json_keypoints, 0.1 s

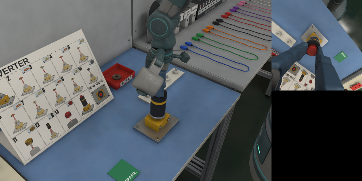R 497 -44 171, -1 0 -100, -16 99 0, 28. Base. Camera 334 632 748, 26 -73 -64, -94 -34 1
{"arm": {"points": [498.0, -44.1, 291.0, 500.9, -68.1, 171.1, 493.3, -20.7, 171.0]}, "base": [0.0, 0.0, 0.000]}

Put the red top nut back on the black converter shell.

{"arm": {"points": [504.1, -44.6, 289.8, 497.4, -62.7, 169.8, 510.7, -27.0, 169.8]}, "base": [0.2, -0.1, 0.000]}
